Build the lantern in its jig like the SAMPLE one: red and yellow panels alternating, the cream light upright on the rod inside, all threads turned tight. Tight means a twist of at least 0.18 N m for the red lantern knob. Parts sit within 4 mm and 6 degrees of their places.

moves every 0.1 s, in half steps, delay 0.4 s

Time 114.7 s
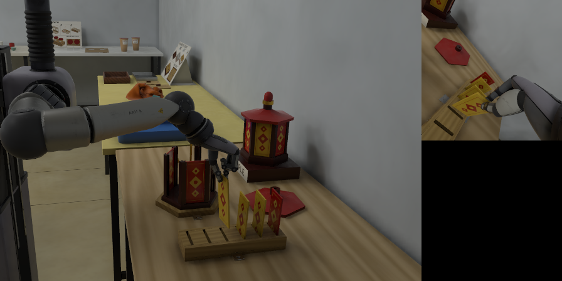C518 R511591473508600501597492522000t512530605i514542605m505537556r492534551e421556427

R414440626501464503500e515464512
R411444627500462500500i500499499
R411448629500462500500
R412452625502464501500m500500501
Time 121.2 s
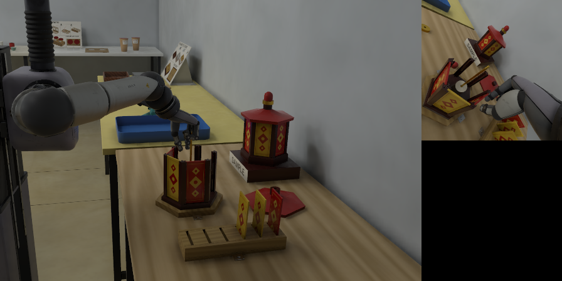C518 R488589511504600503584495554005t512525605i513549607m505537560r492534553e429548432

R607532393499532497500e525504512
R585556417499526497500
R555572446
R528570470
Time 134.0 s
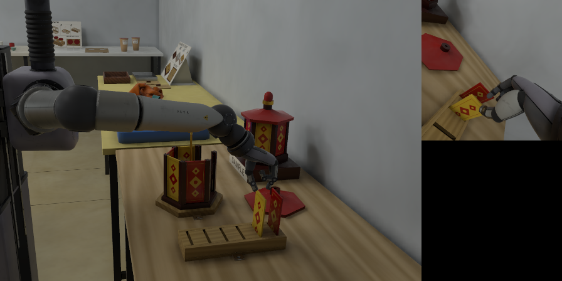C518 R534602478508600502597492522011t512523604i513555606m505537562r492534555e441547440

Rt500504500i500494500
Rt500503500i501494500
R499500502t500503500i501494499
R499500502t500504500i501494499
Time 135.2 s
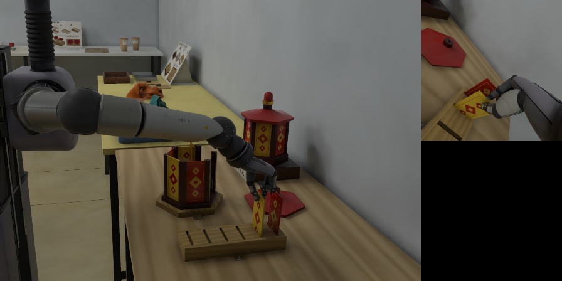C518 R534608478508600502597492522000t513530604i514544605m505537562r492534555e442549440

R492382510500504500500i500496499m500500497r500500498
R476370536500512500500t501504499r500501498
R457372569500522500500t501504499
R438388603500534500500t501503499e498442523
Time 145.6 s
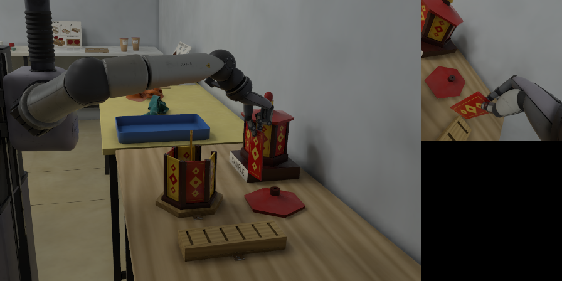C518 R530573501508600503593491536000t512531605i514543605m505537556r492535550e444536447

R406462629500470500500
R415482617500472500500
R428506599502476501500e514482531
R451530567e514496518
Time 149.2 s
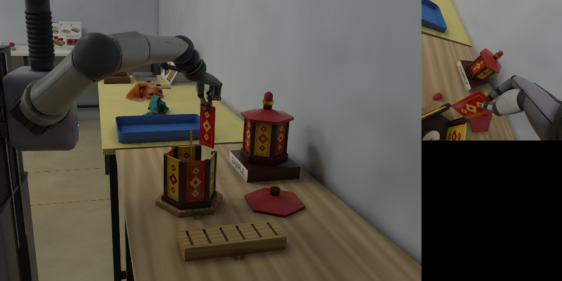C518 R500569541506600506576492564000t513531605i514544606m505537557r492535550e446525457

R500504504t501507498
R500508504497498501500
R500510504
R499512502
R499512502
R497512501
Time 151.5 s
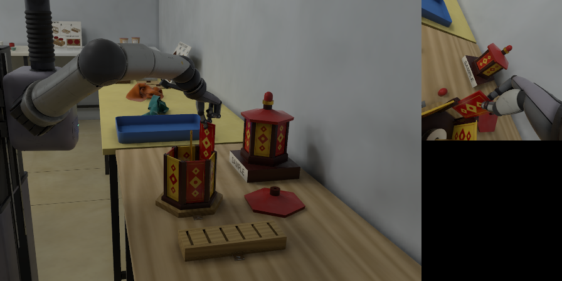C518 R501584541505600505575493566000t513532605i514544606m505537557r492535550e449529458

R497532501
R497516501
hold
hold
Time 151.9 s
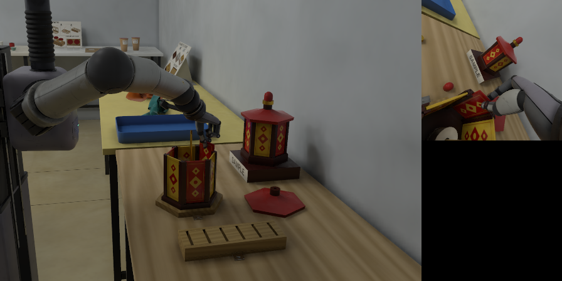C518 R501598541505600505575493566000t513532605i514544606m505537557r492535550e452533459

hold
R499498502t500503499i500498499
R499496502t501500500i500501500
R499486502t500498500i500501500
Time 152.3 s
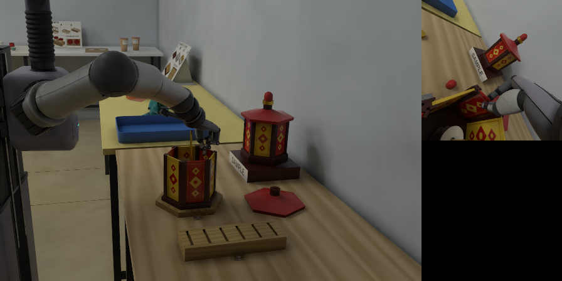C518 R501602541505600505575493566000t513532605i514544606m505537557r492535550e453534459

R499472502t500498500i499503501
R501446503t500497500i499505501e488486493
R508428501500502500500t500493500i499511500m500500501r500500501e485482494
R543434495499508502500t500493499i499512499m500500503r500499503e496488505
R582456488499514504500t500496499i499508499m500500504r500499504e513496522
R617498485497520503500t500499499i499504499m500500502e534514541
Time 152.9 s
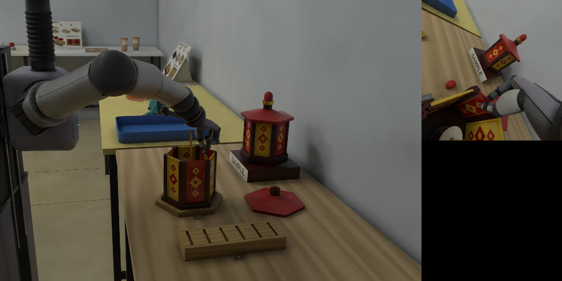C518 R501601541505600505575493566000t513529605i514544606m505537557r492535550e452533459

R636536481497524503500t500501500m500500502r500500502e548532555
R643564479497526503500i500499500e555548564
R645576478497526503500r500500501e558562571
R645580478497526503500e558574578
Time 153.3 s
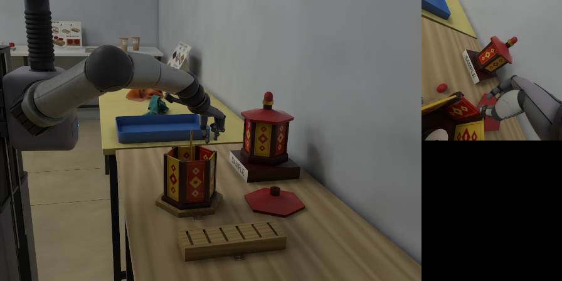C518 R506592540505600504577494563010t512523605i513555605m506536560r492534553e452531459

R641582479497526503500e553584584
R621586480497522501500
R597588486497518501500
R562582489
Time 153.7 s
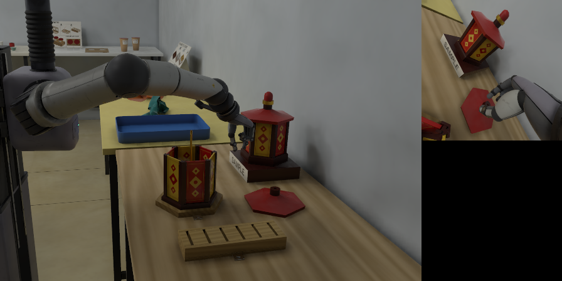C518 R527599537502600502585497553009t512524605i513555605m506536562r492534555e459537468

R534570496
R513548499499504497500
hold
hold
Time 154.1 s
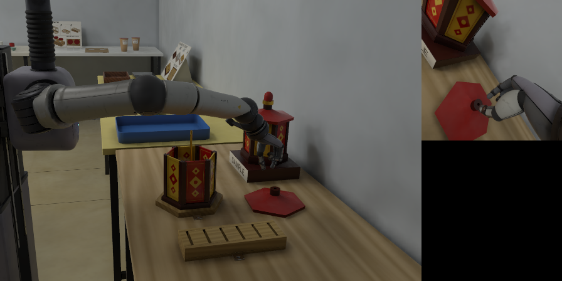C518 R547612534500600501591500542009t513524605i513555605m506536562r492534555e467550481

hold
hold
hold
Rt500499500i500502500m500500501
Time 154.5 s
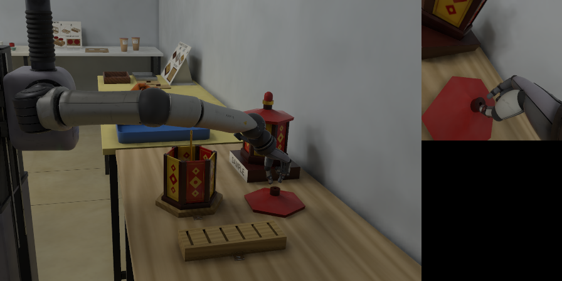C518 R552621533500600500592500539009t513524605i513555605m506536562r492534555e469557486

Rt500492501i500510501m499501510r500499504
Rt500480501i502522501m498508527r499502523
Rt500471500i502526500m497532540r498524543
Rt500473498i504524498m497550533r497548542
Rt500482497i504515497m500546517r499550525
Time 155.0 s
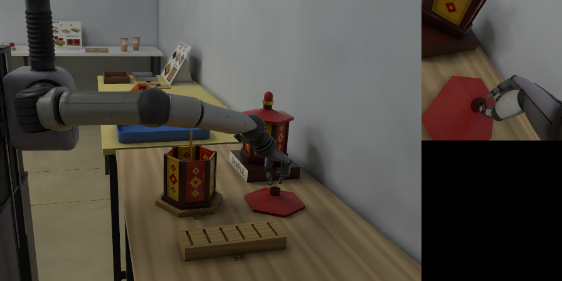C518 R552621533500600500592500539009t513524605i513555605m506536562r492534555e469558486

Rm501524503r500532507
Rm501510499r500515499
Rr500509498
R497500501t500504501i500497500m500496500r500500498
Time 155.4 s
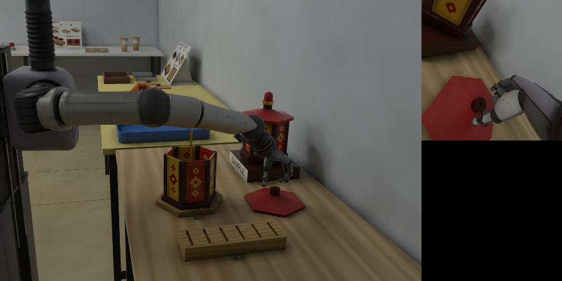C518 R552621533500600500592500539062t512498605i515582606m502562602r490552597e469557486

R499502502i500497500m500495500
R499506502t500506501i500498500r500495500
R499508502t500507501i500501499m500495500r500494500
R497510501i500503498m500495500r500494500
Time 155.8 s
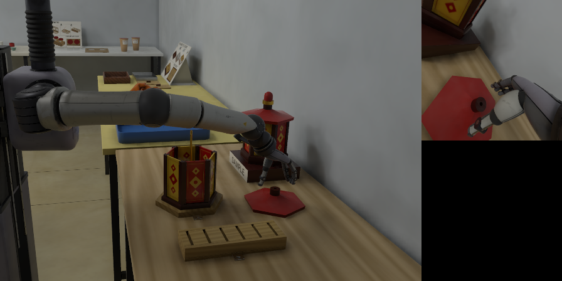C518 R552621533500600500592500539081t512490603i517586605m503588605r490585603e469557486

R497510501t500504500i500506498m500495500r500495500
R497510501t500503500i501508498m500495500r500495500
R497510501t500503500m500495500r500495500
R497510501t500503500m500495500r500495500
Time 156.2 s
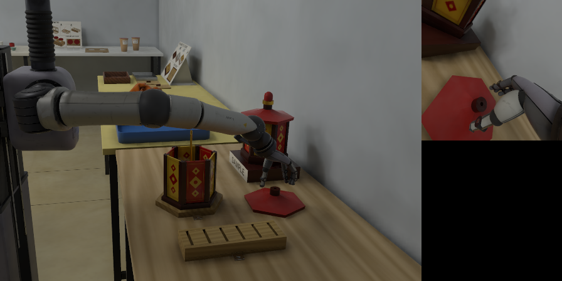C518 R552622533500600500592500539073t513496605i517579607m503583605r490582602e469558487

R497510501t500503500m500495500r500495500
R497508501t500503500m500495500r500495500
R497508501t500503500m500495500r500495500
R497508501t500503500m500495500r500495500
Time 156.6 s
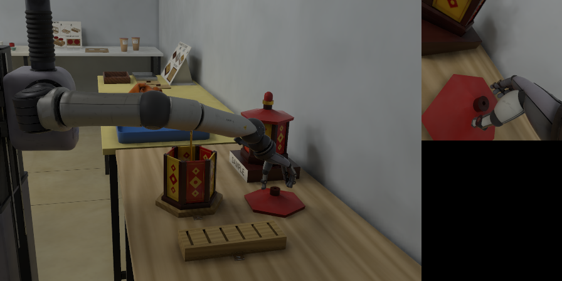C518 R552624533500600500592500539067t513501605i518585606m503576605r490576602e469559487

R497510501t500503500m500495500r500495500
R497508501t500503500m500495500r500495500
R497506501t500503500m500495500r500495500
R499504502t500503500m500495500r500495500
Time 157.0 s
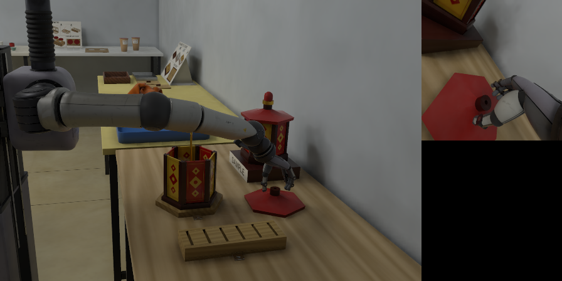C518 R552626533500600500592500539062t513504605i518587605m503571605r490570602e469560487

Rt500503500m500495500r500495500
Rt500503500m500495500r500495500
R497500501t500504500m500495500r500495500
Rm500495500r500495500
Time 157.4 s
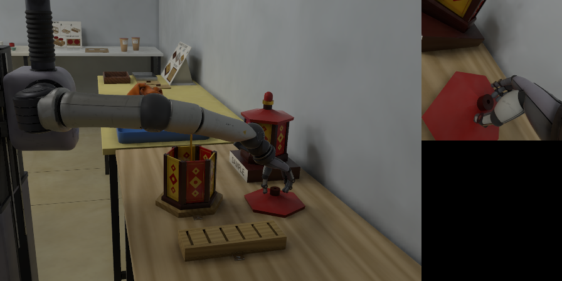C518 R552627533500600500592500539056t513507605i518587605m503565605r490564602e469561487

Rt500504500m500495500r500495500
Rt500504500m500495500r500495500
Rt500504500m500500499r500495500
Rt500505500m500501500r500495500
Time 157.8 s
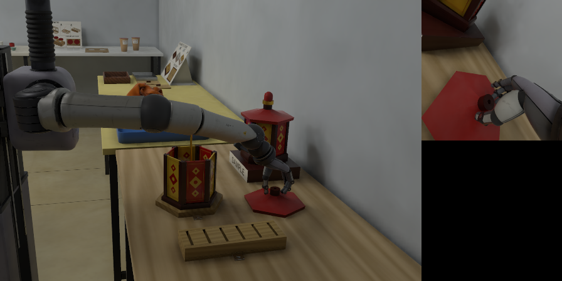C518 R552628533500600500592500539050t513511605i518587605m503559605r490558602e469561488

Rt500505500r500495500
Rt500505500m500501500r500495500
Rt500502499i500499500m500499499r499508501
R499496502t500506498i499497501m500497499r500519500
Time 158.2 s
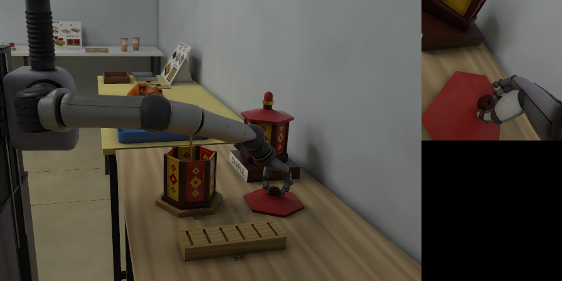C518 R552628533500600500592500539043t513515605i518587605m503554606r490552602e469561488

Rt500506498i499496501r500518500
Rt500504500i500498501m500498500
Rt500503499m500497499
R497498501t500504499i500499500
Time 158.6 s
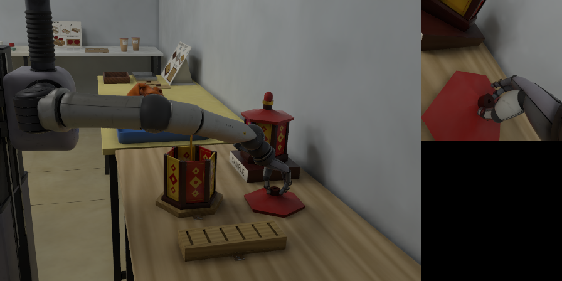C518 R552628533500600500592500539040t513519605i518586605m503556605r490548602e469561488

hold
Rt500505499i500499500m500496499
Rt500506499
Rt500507499i500501500
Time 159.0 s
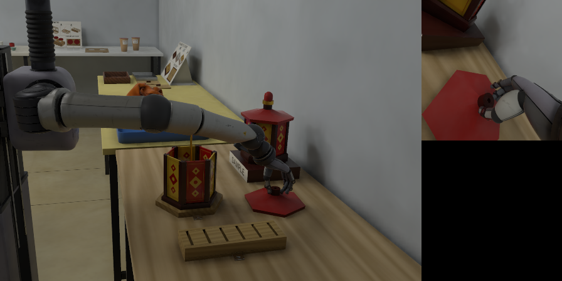C518 R552628533500600500592500539036t513521604i518584606m503556605r490565602e469561488

hold
Ri500501500m501495499r500499500
Rt500502499m500498499
R497496501t500499500i500499500m500500499r500501500
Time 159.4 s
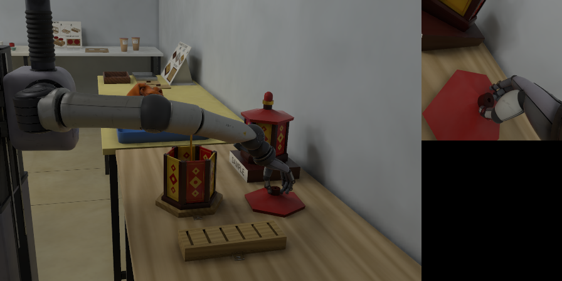C518 R552628533500600500592500539032t513522604i517578607m503555605r490566602e469561488

Rt500498500i500501500m500502500r500503500
R497494501t500497500m500503500r500504500
R499494504t500496500m500504500r500505500
R500494506t500496500m500504500r500504500
Rt500490501i500504499m500511500r500503500
R498496506t500490501i500505499m500512500
Ri500503499m500509500
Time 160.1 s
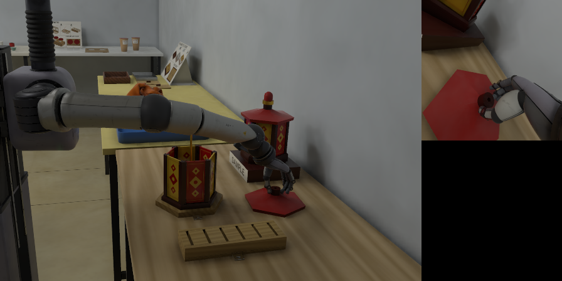C518 R552628533500600500592500539036t513521604i517580607m503558606r490568602e469561488

Rt500495500i500500499
Ri500498500
Ri500498499
Ri500500499
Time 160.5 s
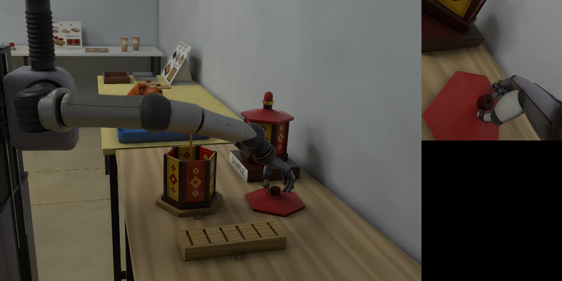C518 R552627534500600500592500539051t513512605i517583606m503568606r490572602e469561488

Ri500498498
hold
Ri500495498
Rt500499500m500501500r500501500
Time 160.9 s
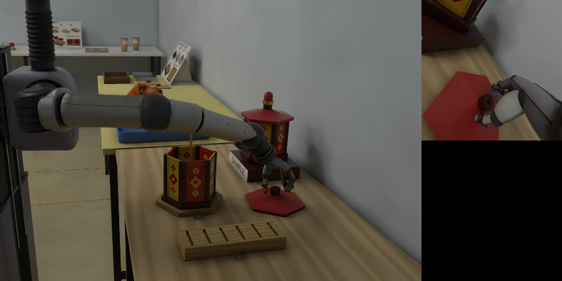C518 R552627534500600500592500539055t513508605i517579607m503571606r490572602e469561488

Rt500490500i500506500m500510500r500510500
Rt500482499i500515499m500518500r500516500
Ri500515499
Rr500509499
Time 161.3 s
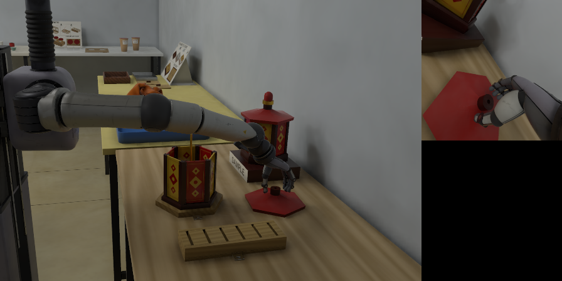C518 R552627534500600500592500539053t513507605i517575606m503571606r490572602e469561488

Rr500504499
hold
hold
Rr500501500
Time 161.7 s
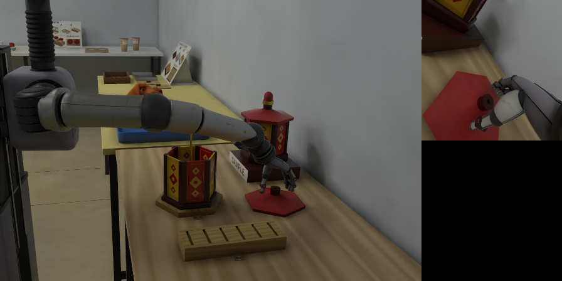C518 R552627534500600500592500539081t513493604i517587605m503586606r489586603e469561488

Rt500502501i500499501r500499500
Rt500509501i500495500m500495499r500494500
R497500501
Rt500505501i500495500m500495500r500494500
Ri501495500m500494500r500494500
R499500502i500494500m500494500r500494500
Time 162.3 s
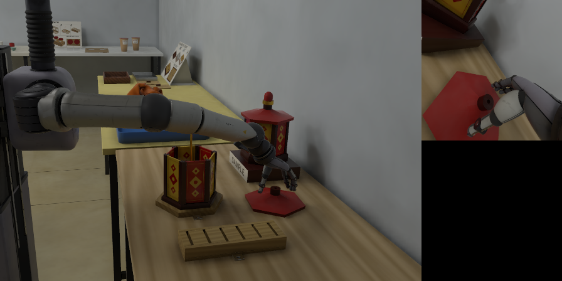C518 R552627534500600500592500539081t513490603i517587605m503589606r489590602e469561488

R499500502i500494500m500495500r500494500
R499500502t500501499i500494500m500494500r500494500
R497502501t500503499i500494500m500495500r500494500
Ri500494500m500495500r500494500
